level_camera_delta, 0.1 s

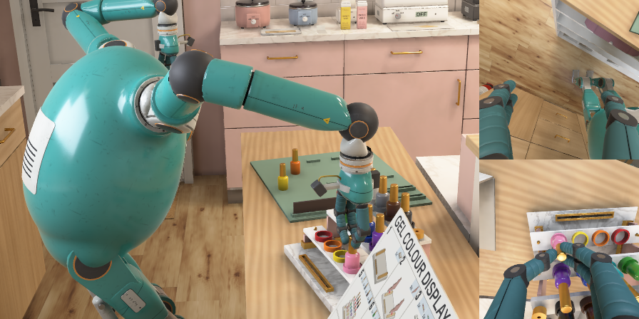R 190 620 1242, -1 100 7, -28 -7 96, 5, tips 0 -11 145, 12 9 146, -12 12 147. L -229 532 2169, 0 100 0, 42 0 -91, 126, tips 0 75 145, 12 -74 147, -12 -74 147. Base. Camera 750, -1 34 94, 100 4 0

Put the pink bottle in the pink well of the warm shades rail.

R500500500500500500505t500497500i500503500m500503500 B500500500
